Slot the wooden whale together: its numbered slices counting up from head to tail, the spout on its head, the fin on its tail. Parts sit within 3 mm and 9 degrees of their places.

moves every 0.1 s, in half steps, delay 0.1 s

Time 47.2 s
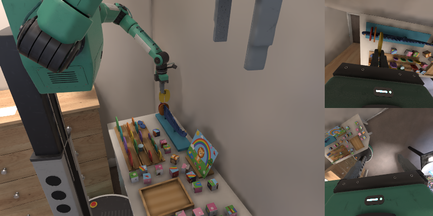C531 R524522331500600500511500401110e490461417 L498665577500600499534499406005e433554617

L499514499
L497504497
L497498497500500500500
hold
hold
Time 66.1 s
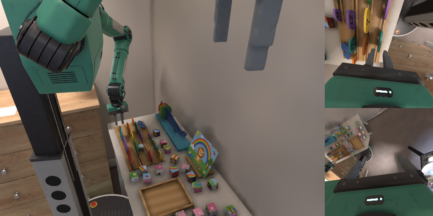C531 R524522330500600500511500401110e490461417 L435691530500600499407499464025e438582606

L497498500
hold
hold
hold
L497500500
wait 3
L499508499
L499516499
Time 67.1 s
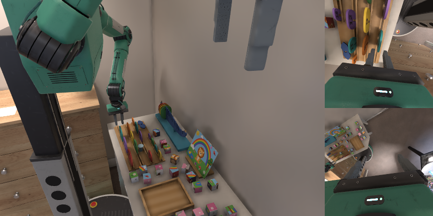C531 R524522330500600500511500401110e490461417 L435691530500600499407499464025e438582606

L499524499
L499528499
L499526496e514516489
L497518497
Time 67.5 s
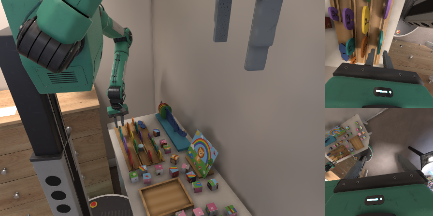C531 R524522330500600500511500401110e490461417 L435696530500600499407499464025e439585605

L499508499
L497502500
hold
L499498499501500501475
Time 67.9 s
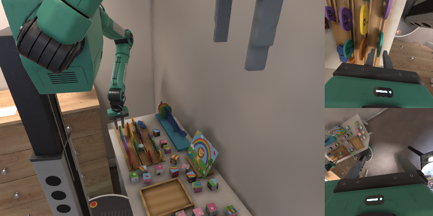C531 R524522330500600500511500401110e490461417 L435699530500600499407499464025e440587603

L499498499
hold
hold
hold
L499486499
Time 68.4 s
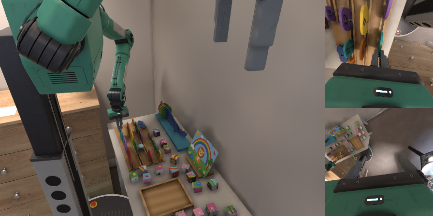C531 R524522330500600500511500401110e490461417 L435699530499600499407499464005e441587603

L499472499500498500500
L500458500500490500500
L501448501500480500500
L509436506501470499500
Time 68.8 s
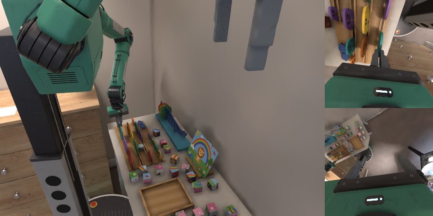C531 R524522330500600500511500401110e490461417 L435694530499600499408499461005e439584605

L518426510500464497500
L527426515500462500500
L536430521500462500500e482442527
L544438524500462500500
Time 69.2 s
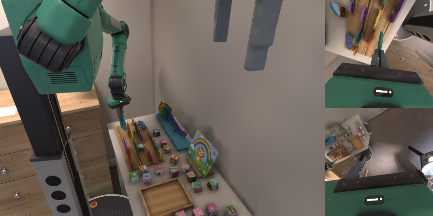C531 R524522330500600500511500401110e490461417 L438679532500600499420499440005e433575611

L551444528500462500500
L555452532500462500500
L560458533500462500500
L563464536501462499500
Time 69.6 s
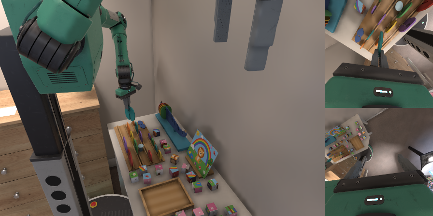C531 R524522331500600500511500401110e490461416 L449668538500600499439499421005e429564615

L565470539501462499500
L567476538500462500500
L568480539500462500500
L570484540501462499500
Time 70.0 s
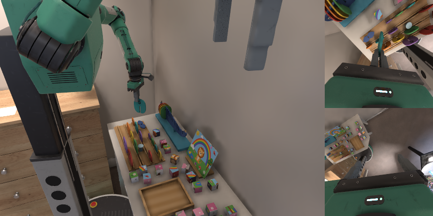C531 R524522331500600500511500401110e490461417 L463661546500600499464499407005e427557617

L568488539501462499500
L568490539501462499500e517492500
L570494540500462500500e521494498
L570500540500462500500e525498497
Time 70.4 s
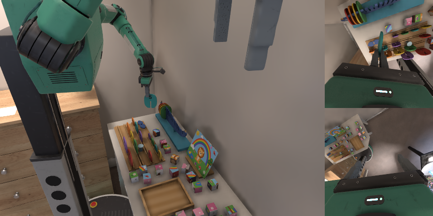C531 R524522331500600500511500401110e490461417 L478659555500600499491499400005e428555618

L568504539501462499500e525508494
L567510538501464499500e525512494
L561514535500466500500e531514491
L548520528501470499500
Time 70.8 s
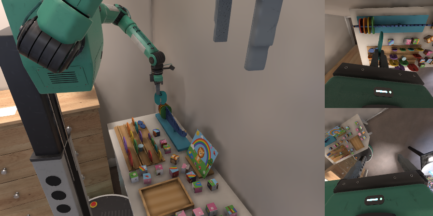C531 R524522331500600500511500401110e490461417 L493660563500600499518499402005e433556617

L533524518501478499500
L514526508501488499500
L503524503
L497514497
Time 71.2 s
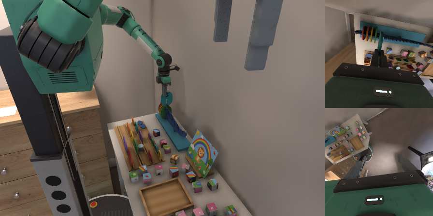C531 R524522331500600500511500401110e490461417 L501665568500600500534500406005e438559615

hold
hold
L499498499
L499500499
L499510499
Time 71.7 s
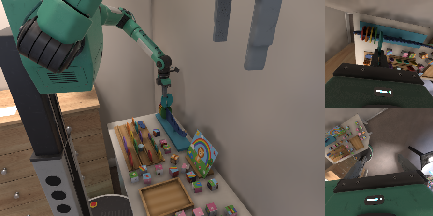C531 R524522331500600500511500401110e490461417 L501667568501600500534500406005e438560615

L499522499
L497536497
L497544497
L497548497
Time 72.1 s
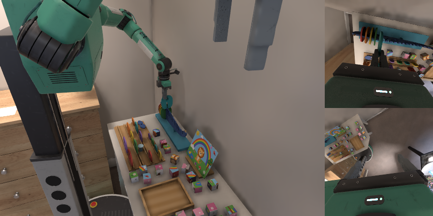C531 R524522331500600500511500401110e490461417 L501672568501600500534500406005e440562614

L499544499
L499532499
L496522499
L497512500
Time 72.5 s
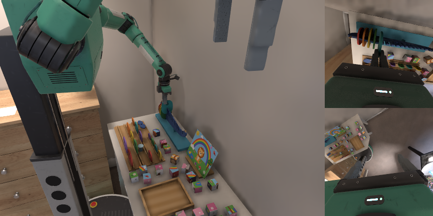C531 R524522331500600500511500401110e490461417 L501680568501600500534500406005e442566612

L497506500
L500504500
L500506497
hold
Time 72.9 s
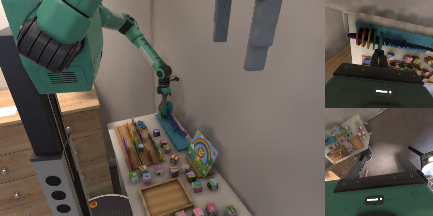C531 R524522330500600500511500401110e490461417 L501682568501600500534499406005e443567611

hold
hold
hold
L499508499
L499518499
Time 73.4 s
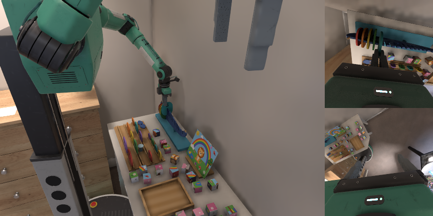C531 R524522331500600500511500401110e490461417 L501682568500600500534500406005e443568611

L499528499499500501500
L499536499
L499538499e518518487
L497534500
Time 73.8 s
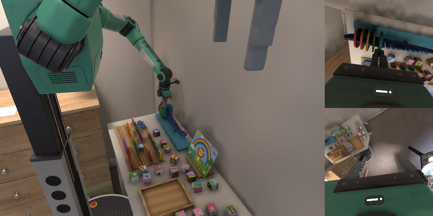C531 R524522330500600500511500401110e490461417 L501687568500600499535500406005e445571610

L499524499
L497516497
hold
hold
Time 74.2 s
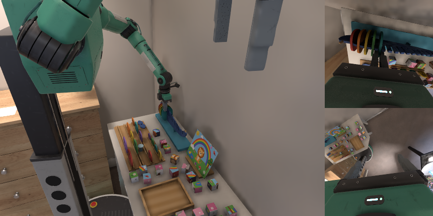C531 R524522330500600500511500401110e490461417 L501692568500600499535500406005e447573608

hold
hold
L497502497500500500510
L497502497500500500507
hold
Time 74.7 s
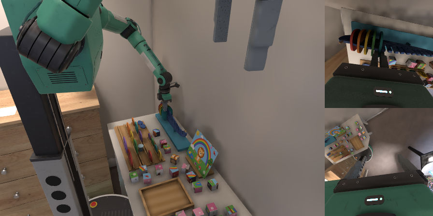C531 R524522331500600500511500401110e490461417 L501693567500600499535500406012e447573608

hold
L499494499
L499482499
L497470497
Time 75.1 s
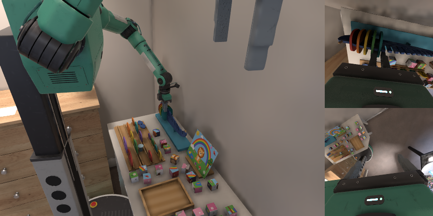C531 R524522331500600500511500401110e490461417 L501693567500600499535499406012e447573608

L496452496500502500500
L493442490500508500500
L480448475500520500500
L463464458500530500500
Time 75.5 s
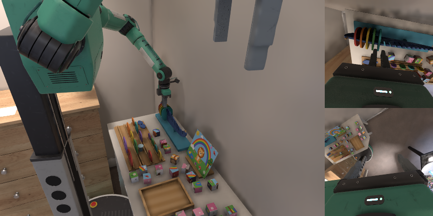C531 R524522331500600500511500401110e490461417 L500683566500600499531499405012e444568611

L453476448500536500500
L449484444500538500503e501496501
L447492440500540500500
L447494440499540501504
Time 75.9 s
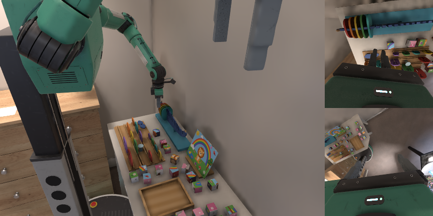C531 R524522331500600500511500401110e490461417 L491678556500600500505500400015e442566612

L447498440499538501500
L446498441500538500503
L446500441500538500500
L446502441500538500500
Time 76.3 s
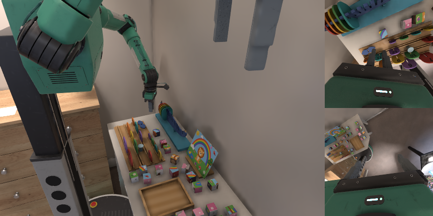C531 R524522331500600500511500401110e490461417 L478678542500600499473499404020e443570610

L447504440500538500500
L449504441500538500505e522524483
L447506443500538500500e525526480
L447508443500540500500e525530477
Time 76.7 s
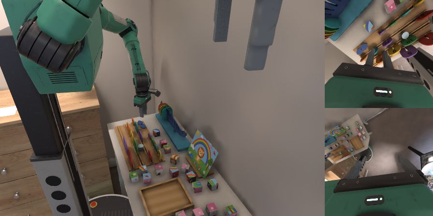C531 R524522331500600500511500401110e490461417 L469679532500600499451499413025e446574608

L447510443500540500500e525536474
L446510441500538500500e528538471
L447512443500538500500
L447514443499538501500
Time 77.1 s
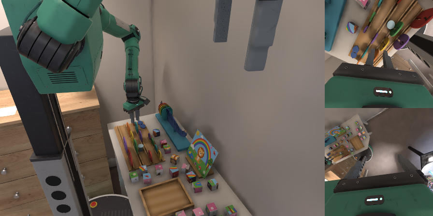C531 R524522330500600500511500401110e490461417 L458681520500600500428500430025e451581602

L450520442499538501500
L451524447500538500500
L459526454500534500500
L467528465500528500500
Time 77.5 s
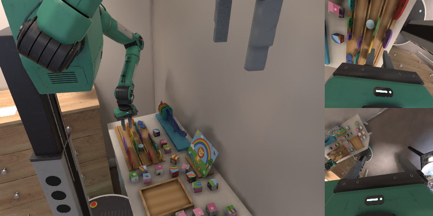C531 R524522330500600500511500401110e490461417 L448686508499600499412499453025e456591594

L480526480500518500500
L490522490499510499500
L496512499
L497504500500502500500
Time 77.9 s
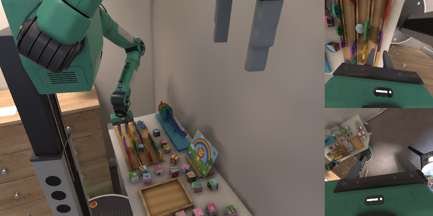C531 R524522330500600500511500401110e490461417 L444691504500600499407499464025e458597588

hold
hold
L499506499
L499516499e507504493
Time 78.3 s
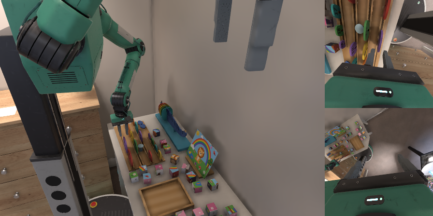C531 R524522330500600500511500401110e490461417 L444691505499600499407499464025e458597588

L497524497e507508490
L497528497e503510489
L496526499
L497518500
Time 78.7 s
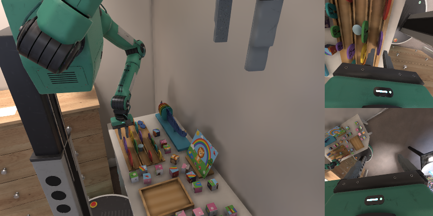C531 R524522330500600500511500401110e490461417 L444697504499600499407499464025e459599586

L499508501
hold
hold
L499500499500500500475
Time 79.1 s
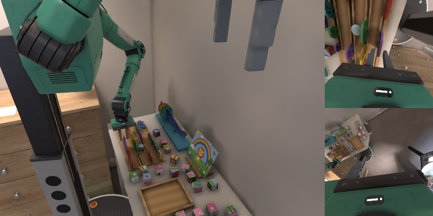C531 R524522330500600500511500401110e490461417 L444699504500600499407499464025e458599585

hold
hold
hold
L497496500
L497486500
